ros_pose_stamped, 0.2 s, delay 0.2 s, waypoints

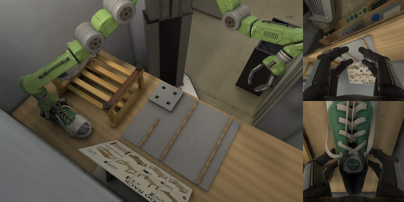R 278 -714 56, 1 1 -100, 66 -75 0, 71, tips 19 -47 147, 18 40 146, -18 41 146, -18 -44 146. L 478 222 176, 10 -56 -82, 98 18 0, 23, tips 18 19 146, 18 -19 146, -18 -8 147, -18 31 147. Base. Camera 895 -349 1024, -48 10 -87, 27 96 -4
right_pose: {position: {x: 0.2779, y: -0.7136, z: 0.0564}, orientation: {x: -0.936, y: -0.352, z: -0.007, w: 0.004}}
right_gripper: {position: 0.0708}
right_thumb: {thumb_x: 0.0187, thumb_y: -0.0467, thumb_z: 0.1467}
right_index: {index_x: 0.0184, index_y: 0.0400, index_z: 0.1464}
right_middle: {middle_x: -0.0184, middle_y: 0.0413, middle_z: 0.1463}
right_ring: {ring_x: -0.0184, ring_y: -0.0442, ring_z: 0.1464}
left_pose: {position: {x: 0.4781, y: 0.2217, z: 0.1762}, orientation: {x: 0.612, y: 0.733, z: -0.190, w: 0.228}}
left_gripper: {position: 0.0229}
left_thumb: {thumb_x: 0.0181, thumb_y: 0.0195, thumb_z: 0.1463}
left_index: {index_x: 0.0184, index_y: -0.0195, index_z: 0.1462}
left_middle: {middle_x: -0.0184, middle_y: -0.0079, middle_z: 0.1468}
left_ring: {ring_x: -0.0184, ring_y: 0.0310, ring_z: 0.1465}
base: {forward: 0.0000, left: 0.0000, turn_left: 0.000}

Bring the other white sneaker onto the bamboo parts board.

right_pose: {position: {x: 0.2778, y: -0.7146, z: 0.0936}, orientation: {x: -0.935, y: -0.352, z: -0.038, w: 0.016}}
right_gripper: {position: 0.0560}
right_thumb: {thumb_x: 0.0187, thumb_y: -0.0204, thumb_z: 0.1428}
right_index: {index_x: 0.0184, index_y: -0.0010, index_z: 0.1334}
right_middle: {middle_x: -0.0184, middle_y: 0.0003, middle_z: 0.1336}
right_ring: {ring_x: -0.0184, ring_y: -0.0002, ring_z: 0.1336}
left_pose: {position: {x: 0.4776, y: 0.2217, z: 0.1766}, orientation: {x: 0.612, y: 0.733, z: -0.191, w: 0.229}}
left_gripper: {position: 0.0227}
left_index: {index_x: 0.0184, index_y: -0.0196, index_z: 0.1461}
left_middle: {middle_x: -0.0184, middle_y: -0.0072, middle_z: 0.1460}
left_ring: {ring_x: -0.0184, ring_y: 0.0313, ring_z: 0.1464}
base: {forward: -0.0001, left: -0.0006, turn_left: 0.001}
